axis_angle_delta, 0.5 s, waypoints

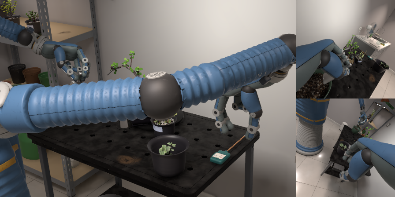R 560 -713 272, 0 0 -100, 12 99 0, 58, tips 26 33 198, 42 117 200, 11 117 199, -18 65 106. L 700 140 246, -27 -71 -65, -92 38 -3, 10, tips 27 -57 197, 41 -94 199, 11 -91 199, -19 -69 91. Camera -596 -1310 949, 71 58 -40, 61 -79 -6

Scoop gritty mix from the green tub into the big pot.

right position: 0.1 0.1 0.0; gripper: 5.8; thumb: 0.0 0.1 0.0; index: 0.0 -0.1 0.0; middle: 0.0 -0.1 0.0; ring: 0.0 0.0 0.0
left position: 1.5 2.9 -5.0; rotation: -0.90 0.43 0.02 8.6; gripper: 0.0; thumb: 0.3 -2.2 -0.8; index: -0.2 1.0 -0.3; middle: 0.0 1.0 -0.5; ring: 0.0 0.1 0.0
